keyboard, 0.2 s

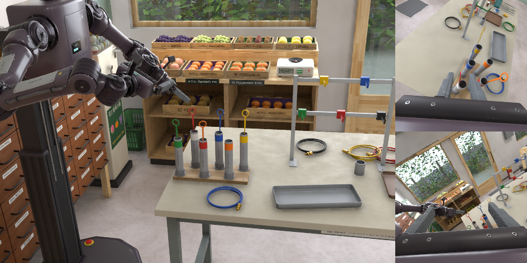R -146 393 1292, 46 7 89, 79 42 -45, 110. L -73 619 1670, 72 69 1, 16 -16 -97, 31. Base. Camera 1723, -2 42 91, 100 4 0

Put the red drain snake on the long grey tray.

L> d7 f21 s3 e1
